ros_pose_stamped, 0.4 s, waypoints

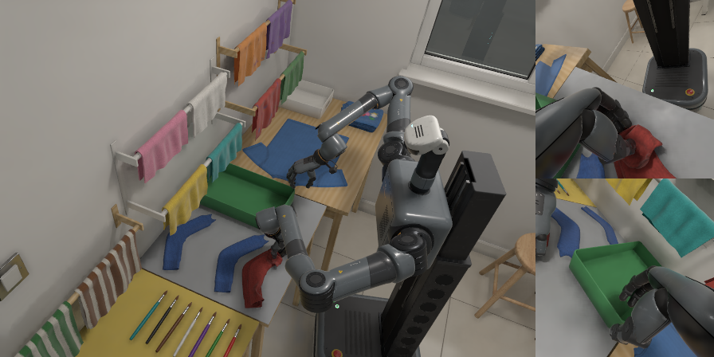R 401 -241 132, 0 0 -100, 100 5 0, 40, tips 17 19 123, 26 75 124, 6 75 124, -15 75 121. L 455 27 20, 17 16 -97, 69 69 23, 19, tips 17 -30 123, 25 -64 124, 6 -67 124, -14 -64 121. Base. Camera 465 1039 1346, 4 -73 -68, -99 -12 7
right_pose: {position: {x: 0.4010, y: -0.2412, z: 0.1320}, orientation: {x: -0.688, y: -0.726, z: 0.001, w: 0.000}}
right_gripper: {position: 0.0397}
right_thumb: {thumb_x: 0.0172, thumb_y: 0.0189, thumb_z: 0.1234}
right_index: {index_x: 0.0261, index_y: 0.0750, index_z: 0.1244}
right_middle: {middle_x: 0.0056, middle_y: 0.0752, middle_z: 0.1242}
right_ring: {ring_x: -0.0151, ring_y: 0.0749, ring_z: 0.1208}
left_pose: {position: {x: 0.4553, y: 0.0272, z: 0.0196}, orientation: {x: 0.381, y: 0.917, z: 0.107, w: 0.047}}
left_gripper: {position: 0.0191}
left_thumb: {thumb_x: 0.0169, thumb_y: -0.0299, thumb_z: 0.1228}
left_index: {index_x: 0.0251, index_y: -0.0639, index_z: 0.1238}
left_middle: {middle_x: 0.0056, middle_y: -0.0671, middle_z: 0.1241}
left_ring: {ring_x: -0.0141, ring_y: -0.0641, ring_z: 0.1212}
base: {forward: 0.0000, left: 0.0000, turn_left: 0.000}

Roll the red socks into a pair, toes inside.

right_pose: {position: {x: 0.4011, y: -0.2412, z: 0.1319}, orientation: {x: -0.688, y: -0.726, z: 0.001, w: 0.000}}
right_gripper: {position: 0.0399}
right_thumb: {thumb_x: 0.0172, thumb_y: 0.0187, thumb_z: 0.1234}
right_index: {index_x: 0.0260, index_y: 0.0751, index_z: 0.1244}
right_middle: {middle_x: 0.0056, middle_y: 0.0744, middle_z: 0.1242}
right_ring: {ring_x: -0.0150, ring_y: 0.0750, ring_z: 0.1208}
left_pose: {position: {x: 0.4595, y: 0.0312, z: 0.0178}, orientation: {x: 0.379, y: 0.912, z: 0.147, w: 0.063}}
left_gripper: {position: 0.0103}
left_thumb: {thumb_x: 0.0170, thumb_y: -0.0340, thumb_z: 0.1229}
left_index: {index_x: 0.0249, index_y: -0.0599, index_z: 0.1245}
left_middle: {middle_x: 0.0056, middle_y: -0.0609, middle_z: 0.1244}
left_ring: {ring_x: -0.0140, ring_y: -0.0586, ring_z: 0.1212}
